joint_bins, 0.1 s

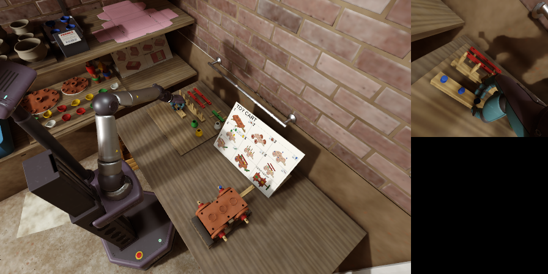R joints -45 34 -17 88 -20 29 48, 586 284 848, 0 0 -100, 100 1 0, 26, tips 15 26 125, 24 67 125, 7 67 125, -10 40 66, -22 40 59. Torso joints 524. Base. Camera 169 -610 1865, 34 48 -81, 81 -58 -1

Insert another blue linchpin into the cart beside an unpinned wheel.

128 128 128 128 128 128 128 65 128 130 128 128 126 128 128 126 128 128 128 128 128 128 128 128 128 128 128
